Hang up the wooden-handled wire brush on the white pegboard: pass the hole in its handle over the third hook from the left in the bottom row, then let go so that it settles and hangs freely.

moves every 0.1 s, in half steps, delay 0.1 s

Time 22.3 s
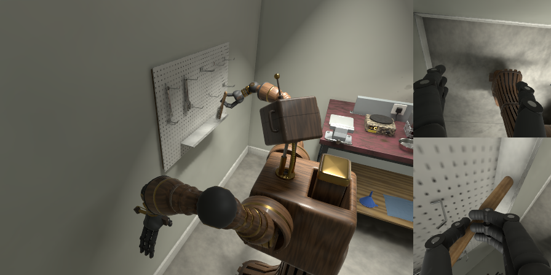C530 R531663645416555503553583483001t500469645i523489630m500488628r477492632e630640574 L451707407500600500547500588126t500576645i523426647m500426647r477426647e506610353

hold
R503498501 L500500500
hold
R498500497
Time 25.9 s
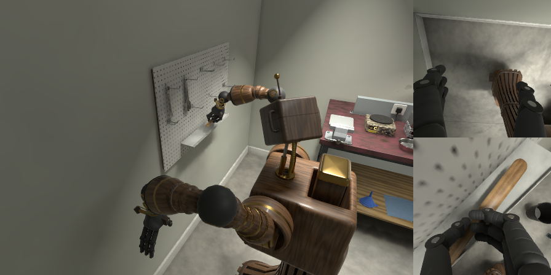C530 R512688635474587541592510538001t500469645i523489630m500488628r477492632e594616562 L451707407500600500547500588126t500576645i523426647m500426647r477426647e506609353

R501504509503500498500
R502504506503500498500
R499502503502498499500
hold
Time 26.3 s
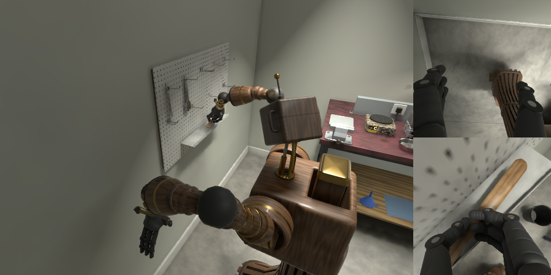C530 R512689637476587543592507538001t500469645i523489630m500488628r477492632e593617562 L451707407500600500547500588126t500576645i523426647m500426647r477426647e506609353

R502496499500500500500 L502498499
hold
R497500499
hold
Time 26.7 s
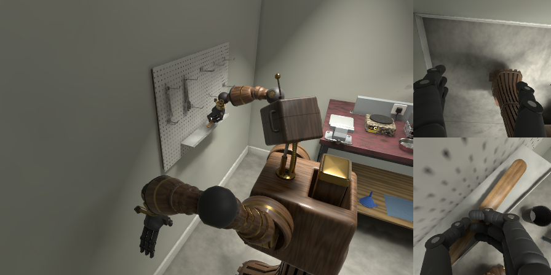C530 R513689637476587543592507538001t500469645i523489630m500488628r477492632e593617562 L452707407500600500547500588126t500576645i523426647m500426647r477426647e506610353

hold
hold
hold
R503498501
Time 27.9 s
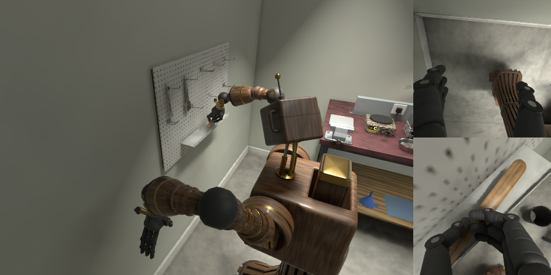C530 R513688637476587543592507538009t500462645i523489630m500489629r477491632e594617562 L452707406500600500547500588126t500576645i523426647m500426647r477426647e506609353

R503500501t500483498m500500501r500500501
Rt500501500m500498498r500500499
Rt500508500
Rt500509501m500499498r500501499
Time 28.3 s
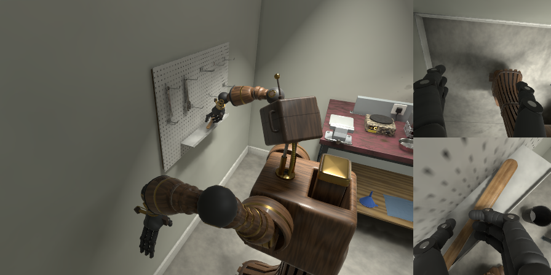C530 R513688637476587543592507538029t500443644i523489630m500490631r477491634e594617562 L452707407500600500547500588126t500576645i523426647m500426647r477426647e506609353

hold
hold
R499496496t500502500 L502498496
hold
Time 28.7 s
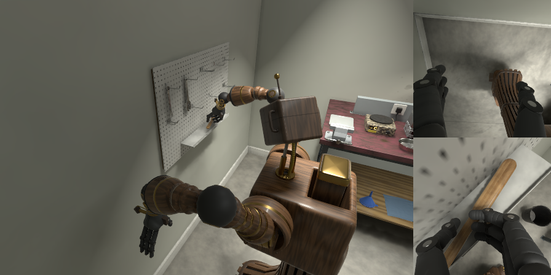C530 R514688637476587543592507538022t500450645i523489630m500489630r477491633e594617562 L452707407500600500547500588126t500576645i523426647m500426647r477426647e506609353

R494500499
hold
L502498499
hold
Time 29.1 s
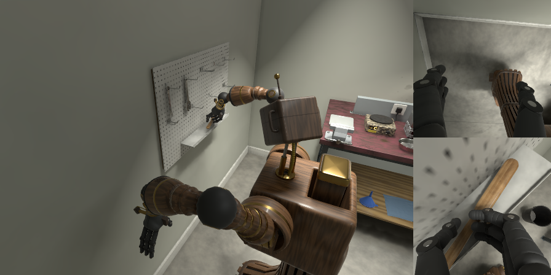C530 R513689637476587543592507538021t500450645i523489630m500489630r477492633e594617562 L451707407500600500547500588126t500576645i523426647m500426647r477426647e506610353

R502498499
R502496496
R504492492
R508486487
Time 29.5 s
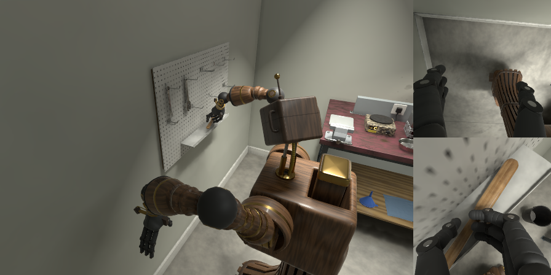C530 R513688636476587543592507538021t500450645i523489630m500489630r477492633e594616562 L451707407500600500547500588126t500576645i523426647m500426647r477426647e506610353

R509482482498502501500
R509482474491510504500
R511486471483516507500
R511490473477520508500
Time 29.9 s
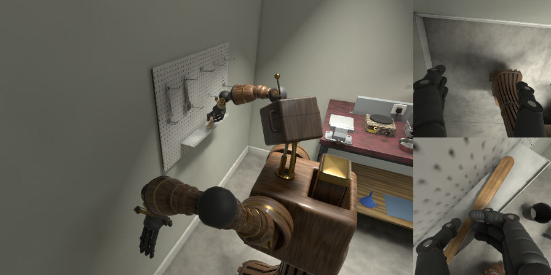C530 R515684632476588540594511533021t500450645i523489630m500489630r477492633e598614560 L452707407500600500547500588126t500576645i523426647m500426647r477426647e506610353

R509494482475522510500
R507498488475524510500
R504500492475524510500
R503500498475524510500
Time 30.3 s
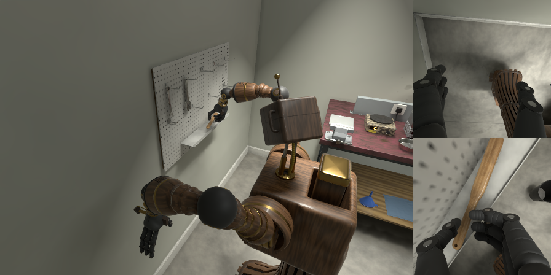C530 R516684628475593528597522513021t500450645i523489630m500489630r477492633e599615561 L451707407500600500547500588126t500576645i523426647m500426647r477426647e506610353

R503498501475524510500
R501496504475522510500 L500498500
R499500513477522508500 L498500504
R495500518480520509500 L498500504
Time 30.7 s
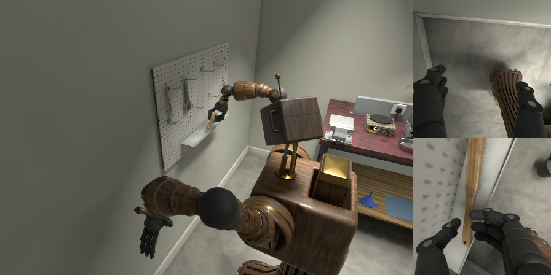C530 R516683628472595514595530491021t500450645i523489630m500489630r477492633e596618564 L452707406500600500547500588126t500576645i523426647m500426647r477426647e506609353

R495498518483518507500
R496496512487512506500
R497494507493508504500
R498498504497504502500
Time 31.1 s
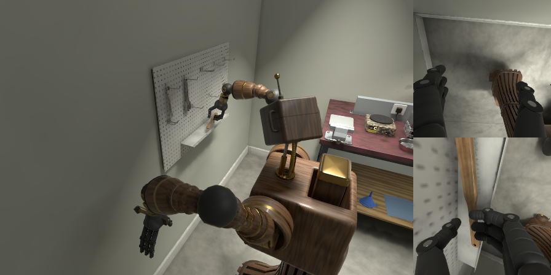C530 R515683631468595506591532476021t500450645i523489630m500489630r477492633e593621566 L451707407500600500547500588126t500576645i523426647m500426647r477426647e506609353

R498498501
L500500500
hold
hold
hold
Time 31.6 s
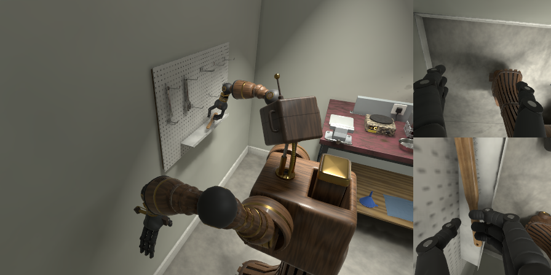C530 R515683631468594506591533475021t500450645i523489630m500489630r477492633e593621566 L451707407500600500547500588126t500576645i523426647m500426647r477426647e506609353

R500500500
R497500499
hold
R500500500
hold
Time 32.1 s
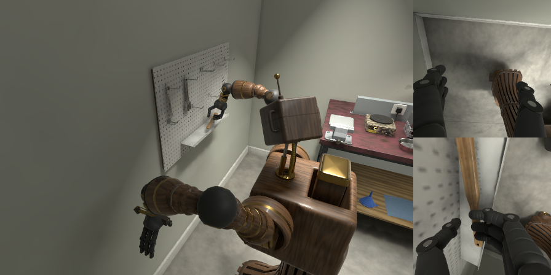C530 R514683631468594506591533475021t500450645i523489630m500489630r477492633e593621566 L451707407500600500547500588126t500576645i523426647m500426647r477426647e506609353

hold
Ri500506506m500505506r500501501
R499500498
R497500499i500506506
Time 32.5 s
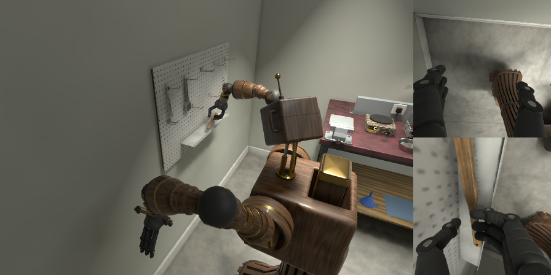C530 R515683631468594506591533475025t500450645i523493634m500493634r477492634e593621566 L452707407500600500547500588126t500576645i523426647m500426647r477426647e506610353

R497498499m500502502r500501501
Ri500502502
hold
hold
hold
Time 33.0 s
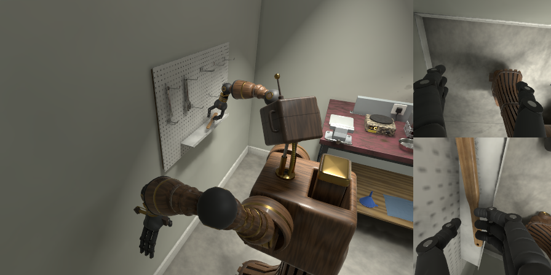C530 R514683631468594506591533475026t500450645i523496637m500494636r477493634e592621566 L451707407500600500547500588126t500576645i523426647m500426647r477426647e506610353

hold
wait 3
R507500500
hold
hold
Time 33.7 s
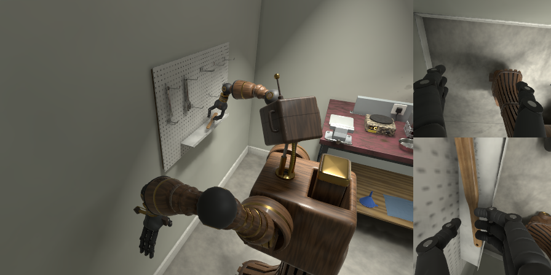C530 R515683631468594506591533475026t500450645i523496637m500494636r477493634e593621566 L451707407500600500547500588126t500576645i523426647m500426647r477426647e506610353

hold
R501496497 L502498499
hold
R501498502 L499506503
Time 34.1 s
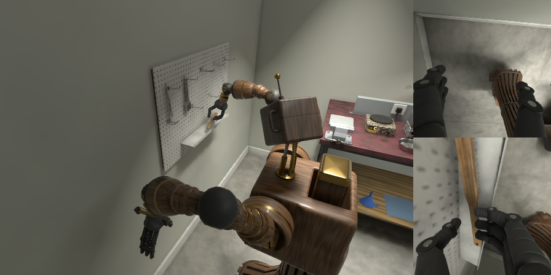C530 R515683631468594506591533475026t500450645i523496637m500494636r477493634e593621566 L452707406500600500547500588126t500576645i523426647m500426647r477426647e506609353

R502500503e496512498 L498514504e499512506
Re494522494 L498522501e502524503
Re493526493 L500528500e502532499
R501496497500500500500e493526493 L502530499e501534497
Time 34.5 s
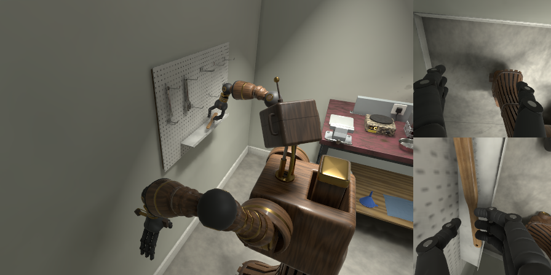C530 R515683631468594506591533475026t500450645i523496637m500494636r477493634e592625565 L451712407500600500547500588126t500576645i523426647m500426647r477426647e506614354

Re491526494 L502532499e501534497
R497498499e489524495 L501528497e501532494
R498500501e491520497 L501522497e499526496
Re496514498 L502514499e502516499
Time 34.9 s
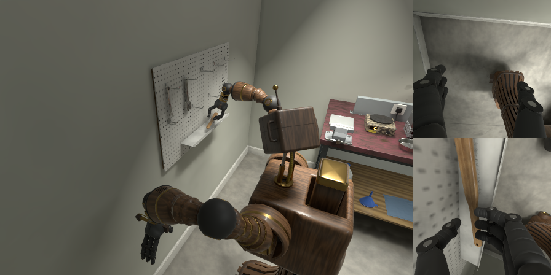C530 R515683631468595506591532475026t500450645i523496637m500494636r477493634e591630564 L451718407500600500547500588126t500576645i523426647m500426647r477426647e506621353

hold
R503498498
L502498499
R497500499 L499502498
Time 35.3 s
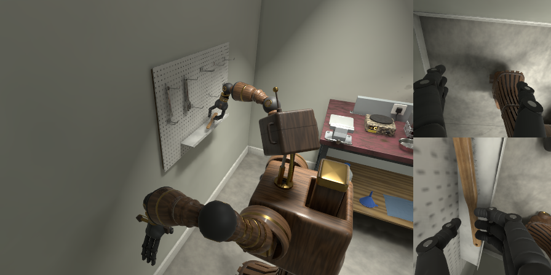C530 R516683631468594506591533475026t500450645i523496637m500494636r477493634e591631563 L452719407500600500547500588126t500576645i523426647m500426647r477426647e506622353

hold
R500504500
R497514499
R496524501499500498500
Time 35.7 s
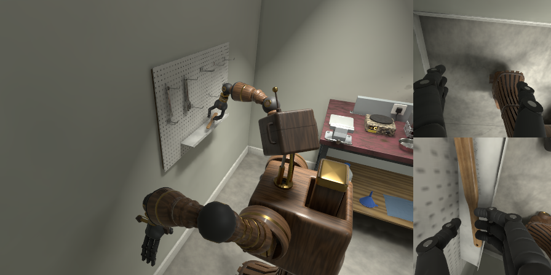C530 R515684631468594506591533475026t500450645i523496637m500494636r477493634e590631564 L452719407500600500547500588126t500576645i523426647m500426647r477426647e506622353

R496530501
R498532501
R501526502
R500518500 L500498500
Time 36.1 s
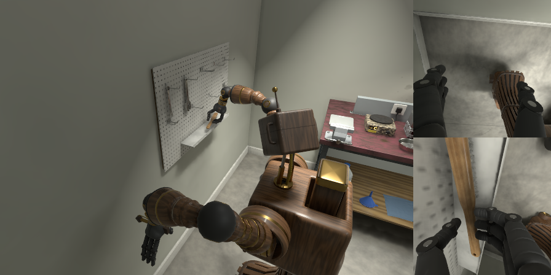C530 R514691632469595505591532475026t500450645i523496637m500494636r477493634e590633565 L452719407500600500547500588126t500576645i523426647m500426647r477426647e506622353

R500512500
R499506498 L502500499
R501500497
L500498500
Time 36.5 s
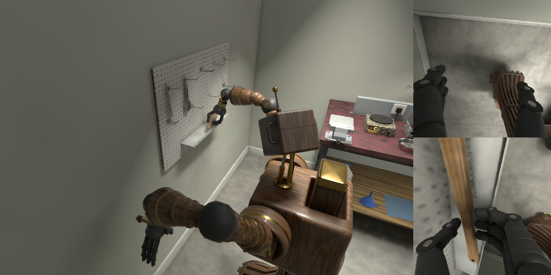C530 R514693631469595505591532475026t500450645i523496637m500494636r477493634e590633565 L452719406500600500547500588126t500576645i523426647m500426647r477426647e506621353

R502500503 L498500501
hold
hold
hold
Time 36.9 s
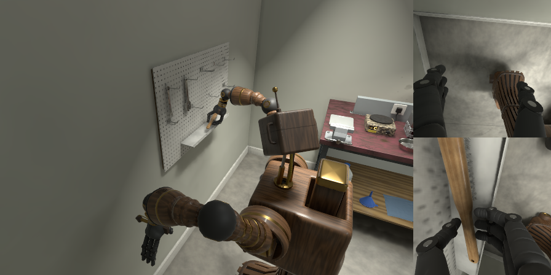C530 R514693632469595505591532474026t500450645i523496637m500494636r477493634e590633565 L451719407500600500547500588126t500576645i523426647m500426647r477426647e506621353

L500500500
L500500500
R497500499
R493500497
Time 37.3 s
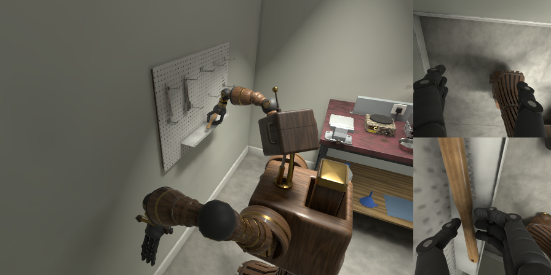C530 R514693632469595505591532474026t500450645i523496637m500494636r477493634e590633565 L451719407500600500547500588126t500576645i523426647m500426647r477426647e506621353

hold
hold
hold
hold
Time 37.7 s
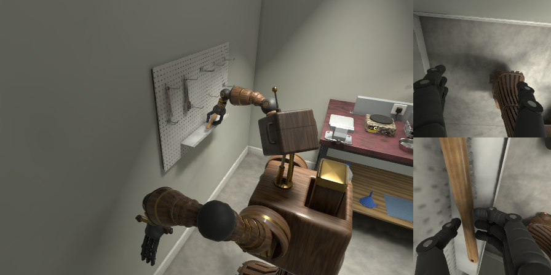C530 R513693631469595505591532474026t500450645i523496637m500494636r477493634e590633565 L451719407500600500547500588126t500576645i523426647m500426647r477426647e506622353

R502498499501502502500
R502498499501504502500
R502498499
L502498499
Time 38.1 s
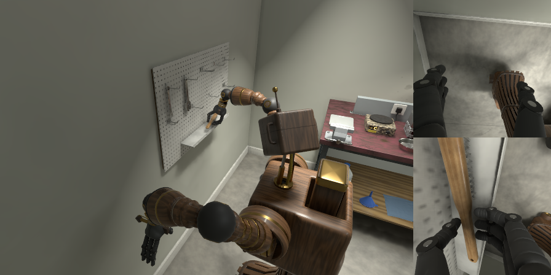C530 R514693631468594506591533473026t500450645i523496637m500494636r477493634e591632565 L451719407500600500547500588126t500576645i523426647m500426647r477426647e506622353

hold
hold
hold
L501500502
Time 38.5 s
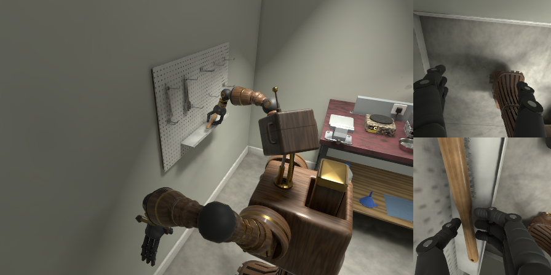C530 R513693631468594506591533473026t500450645i523496637m500494636r477493634e591633565 L451719406500600500547500588126t500576645i523426647m500426647r477426647e506622353

hold
Rt500512500i500499499m500497497r500498497
Rt500522500
hold
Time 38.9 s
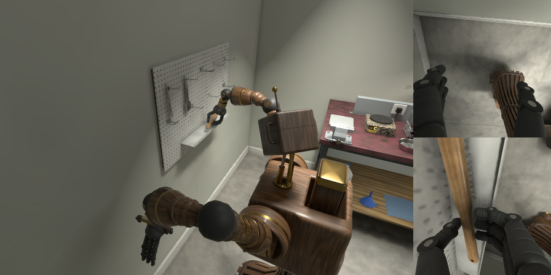C530 R513693631468595506591533473016t500459645i523495637m500492634r477492633e591633565 L452719406500600500547500588126t500576645i523426647m500426647r477426647e506622353

R502498499t500523498r500498498 L502498499
R502500503t500526496i500497499m500498498r500494496 L499498503
Rt500528493i500495497m500496496r500491493
Rt500530491i500492495m500493494r500487490
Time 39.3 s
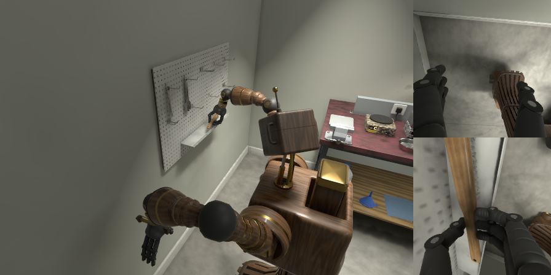C530 R514692631468594507591533473012t500465646i523498638m500495635r477495634e591633565 L452719407500600500547500588126t500576645i523426647m500426647r477426647e506621353

Rt500530491i500489494m500490493 L500500500
Ri500487492m500488491r500487489
hold
hold
